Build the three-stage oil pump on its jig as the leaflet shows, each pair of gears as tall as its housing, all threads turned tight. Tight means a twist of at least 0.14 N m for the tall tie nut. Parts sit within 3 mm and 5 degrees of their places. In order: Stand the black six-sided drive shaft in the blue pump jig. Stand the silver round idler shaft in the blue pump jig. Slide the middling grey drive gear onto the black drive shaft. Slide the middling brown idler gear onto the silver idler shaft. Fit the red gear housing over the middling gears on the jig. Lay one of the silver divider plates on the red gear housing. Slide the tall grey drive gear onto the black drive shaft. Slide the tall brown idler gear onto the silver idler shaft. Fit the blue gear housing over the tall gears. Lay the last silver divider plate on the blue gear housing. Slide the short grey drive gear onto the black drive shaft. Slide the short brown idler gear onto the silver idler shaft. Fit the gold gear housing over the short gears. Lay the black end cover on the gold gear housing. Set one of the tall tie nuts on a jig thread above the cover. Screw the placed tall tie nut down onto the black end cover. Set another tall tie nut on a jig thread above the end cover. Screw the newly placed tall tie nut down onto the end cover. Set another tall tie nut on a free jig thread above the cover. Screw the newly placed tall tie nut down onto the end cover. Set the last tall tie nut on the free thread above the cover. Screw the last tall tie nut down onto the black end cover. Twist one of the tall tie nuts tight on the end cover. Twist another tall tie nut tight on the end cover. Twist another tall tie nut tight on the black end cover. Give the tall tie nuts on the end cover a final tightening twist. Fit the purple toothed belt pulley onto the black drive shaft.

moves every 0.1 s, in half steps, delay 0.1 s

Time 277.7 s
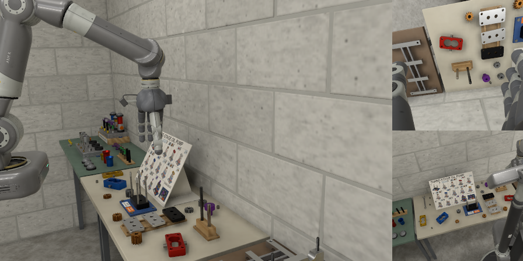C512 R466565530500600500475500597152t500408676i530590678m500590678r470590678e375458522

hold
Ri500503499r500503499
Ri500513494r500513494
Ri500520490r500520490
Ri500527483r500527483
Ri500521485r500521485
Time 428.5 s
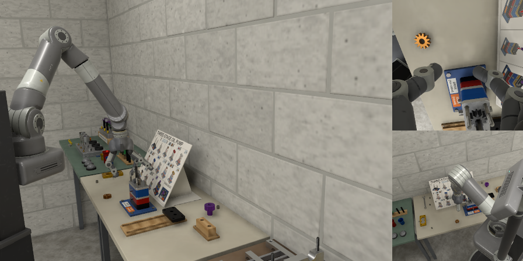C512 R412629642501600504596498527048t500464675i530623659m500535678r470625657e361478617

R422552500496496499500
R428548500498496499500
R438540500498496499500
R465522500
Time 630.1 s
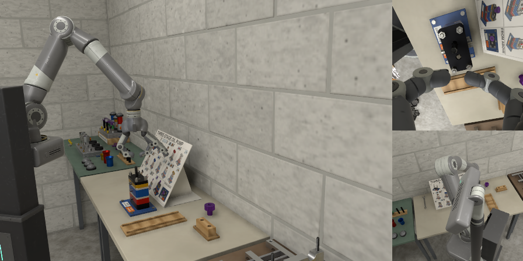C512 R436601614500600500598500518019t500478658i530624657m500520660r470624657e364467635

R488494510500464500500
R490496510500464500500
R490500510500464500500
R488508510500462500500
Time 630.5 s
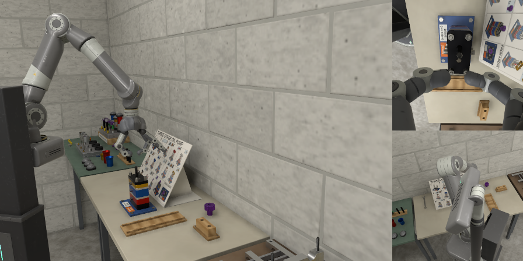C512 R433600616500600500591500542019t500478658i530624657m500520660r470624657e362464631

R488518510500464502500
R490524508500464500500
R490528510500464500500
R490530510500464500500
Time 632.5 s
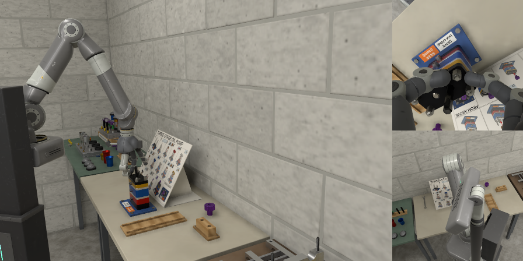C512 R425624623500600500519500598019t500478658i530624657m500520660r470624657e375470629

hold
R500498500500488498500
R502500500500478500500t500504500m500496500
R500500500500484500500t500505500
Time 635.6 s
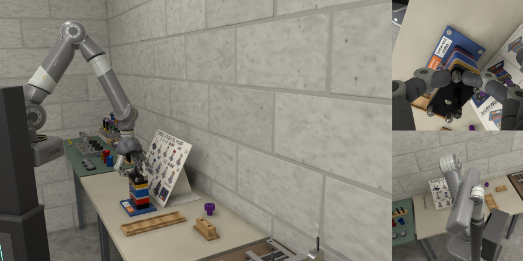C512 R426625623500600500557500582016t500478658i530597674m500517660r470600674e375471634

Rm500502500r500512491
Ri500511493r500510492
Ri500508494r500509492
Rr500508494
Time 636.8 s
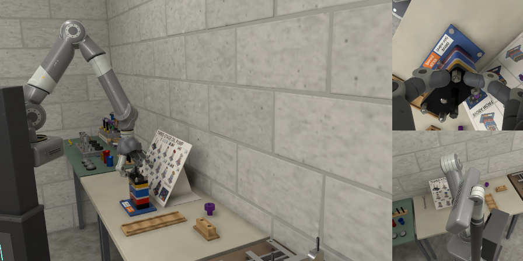C512 R426625623500600500543500590018t500477657i530619662m500519659r470622659e375471632

R500498500500466500500i500503497
R500498500500466500500i500505496e500498494
R498500500500466500500i500503497
R498500500500468500500
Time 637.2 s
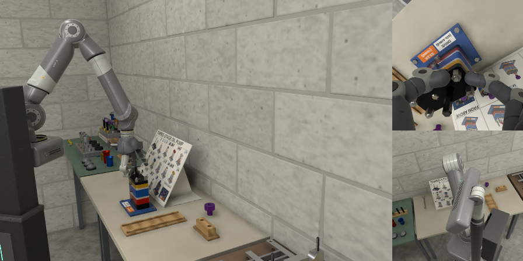C512 R426624623500600500520500598020t500477658i530622659m500520660r470625657e376470630

R500500498500468500500
R500500498500466500500
R500500500500466500500
R498500502500466500500
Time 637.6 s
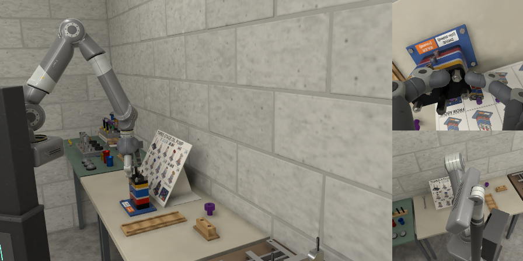C512 R426625623500600500491500600020t500477657i530624657m500520660r470624657e376470627

R498500500500468500500
R500500500500468500500
R500500498500468500500
R500500500500476500500
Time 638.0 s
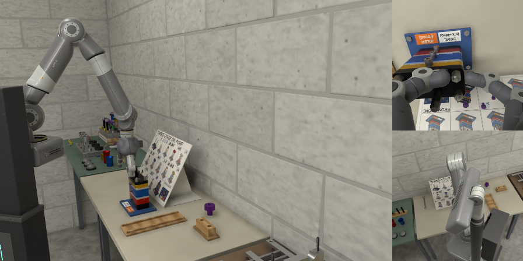C512 R425625623500600500468500595020t500477657i530624657m500520660r470624657e377469624

hold
R500500500500498500500
Rt500504500m500496500
Rt500505500m500495500
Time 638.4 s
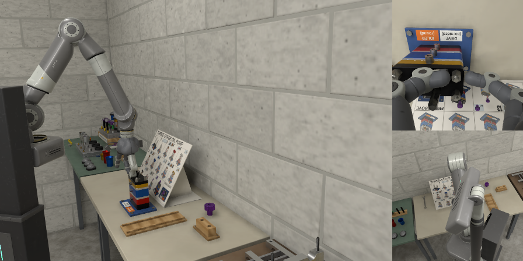C512 R425625623500600500458500591020t500477657i530624657m500520660r470624657e377469623

Rm500495500
Rt500504500m500495500
Rt500498500m500495500
Rt500499500m500499500
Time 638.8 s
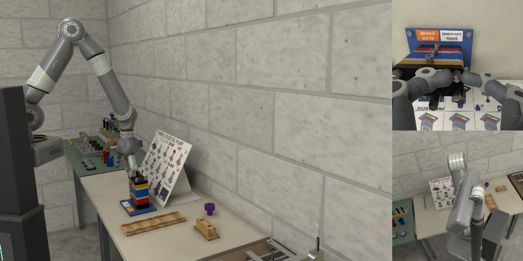C512 R425625622500600500458500591010t500481658i530624657m500515660r470624657e377469623

Rt500504497i500497503m500492495r500497503
R500500500t500510494i500493506m500485490r500493506
R500500500500502500500t500514492i500493506m500480486r500493506
R500498502500516500500t500513493i500492506m500481488r500492506
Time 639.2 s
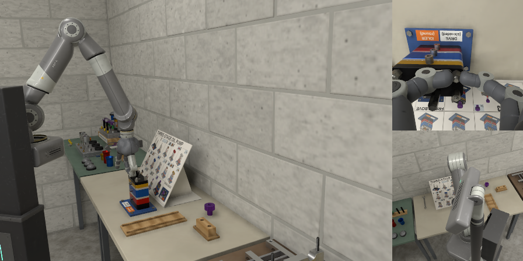C512 R425625623500600500458500591008t500482657i530620661m500512659r470620661e377469623

R500498502500528500500t500513494i500492506m500480488r500492506
R500498504500534500500i500492506r500492506
R500498502500536500500t500513493i500492505r500492505
R500498502500536500500i500492505r500492505
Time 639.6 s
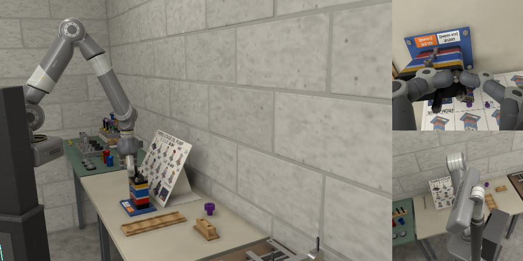C512 R425625623500600500478500598007t500482657i530611668m500512660r470611668e377469625

R500500502500536500500i500492505r500492505
R500500502498536500500i500492504r500492504e492504522
R500500502498536500500
R502500502500534500500
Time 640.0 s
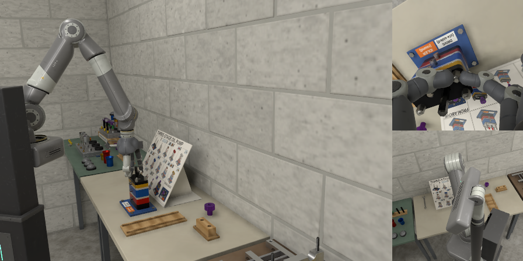C512 R425625623500600500505500600008t500482657i530601674m500513660r470601674e376470628

R502500502500532500500i500495502r500495502
R502500502498520498500
R502500502498508498500
hold
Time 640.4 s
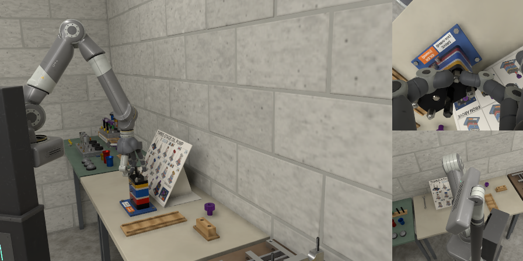C512 R425624623500600500524500597008t500482657i530595676m500513660r470595676e375470630

hold
R500500500
Rm500479485
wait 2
Rt500508496m500486492
Rt500501500m500497499
Rt500499500m500501500
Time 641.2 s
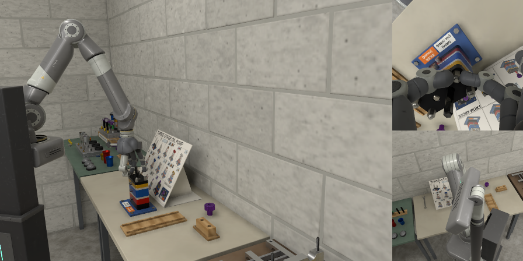C512 R425624623500600500524500597008t500482657i530595676m500513660r470595676e375470630

Rt500497500m500503500
Rt500496500m500504500
Rt500494500i500505497m500508500r500505497
Rt500494501i500516492m500506499r500516492
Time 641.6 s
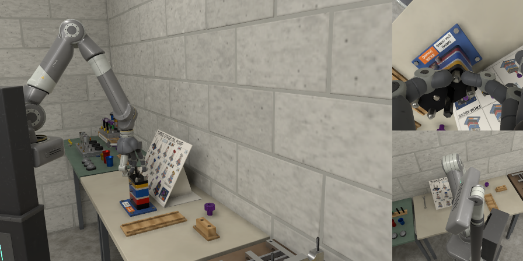C512 R425624623500600500524500597014t500479657i530595676m500516661r470595676e375470630

R500500500t500498500i500517491r500517491
Ri500516490r500516490
Rt500501500i500514490r500514490
Ri500512491r500512491
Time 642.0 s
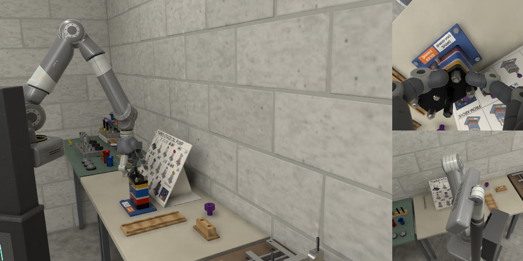C512 R425624623500600500524500597023t500475657i530612667m500522660r470612667e375470630

hold
Ri500503497r500503497
Ri500502498
hold
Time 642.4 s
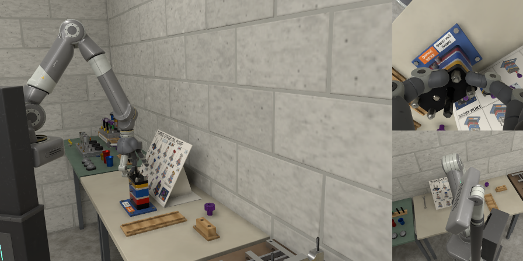C512 R425624623500600500524500597023t500476657i530623658m500522660r470623658e375470630

R500494500t500501500m500499500
R500478500500496500500t500503499i500496503m500496498r500497503
R500462500500492500500t500501500i500500499m500499500r500501500
R500452500500486502500t500502500i500498501m500497499r500498502
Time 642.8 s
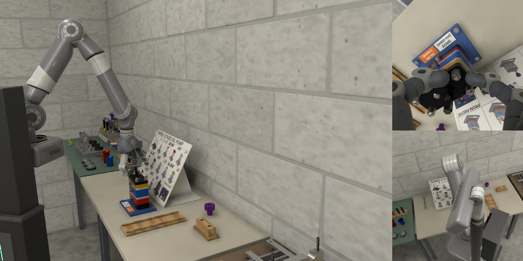C512 R426622623500600500523500597021t500476657i530623658m500521659r470624658e373469630

R500448502500478502500t500500501i500503498m500501501r500501499
R502448502500472500500i500502499
R506452502500466500500r500502498
R512456504500464500500
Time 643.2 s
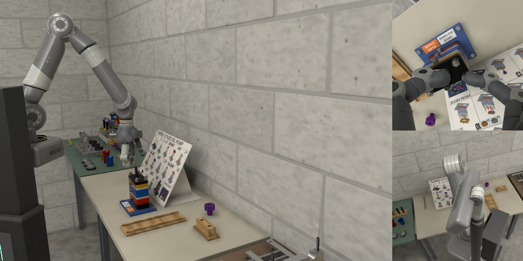C512 R425612623500600500510500599019t500477658i530624657m500519659r470623659e365464625

R516464508500466500500r500503497
R520470510498466500500
R524478512498466500500
R524488512500466502500
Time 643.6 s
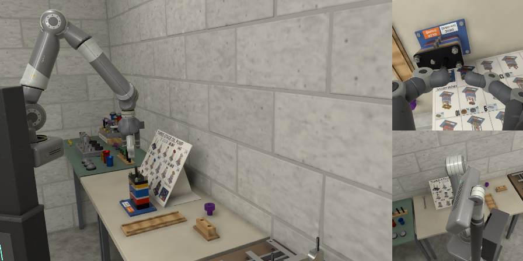C512 R429602625501600500479500598020t500477658i530624657m500520660r470622659e361461621

R520506510500466502500
R514528506500464500500
R510548504500466500500
R504566502500468500500
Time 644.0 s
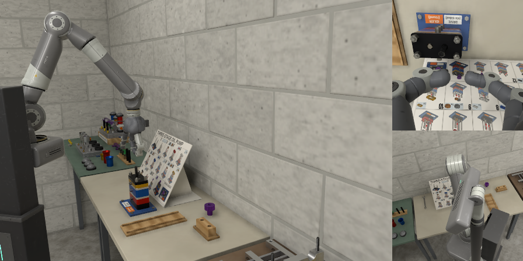C512 R433603627500600500457500590020t500477658i530624657m500520660r470622659e365463622

R502572500502472498500
R498564500502480498500
R498550500500488500500
R500538500500494500500
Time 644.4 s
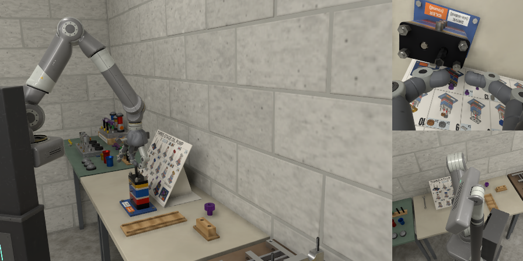C512 R434619627500600500436500577020t500477658i530624657m500520660r470622659e377469624

R500526500
Re504504506
hold
hold
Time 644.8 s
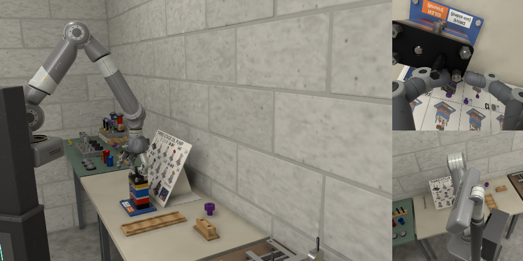C512 R434625627499600500434500575020t500477658i530624657m500520660r470622659e381472626

hold
hold
Rt500503500m500498500r500502498
R500500500t500505500m500495500
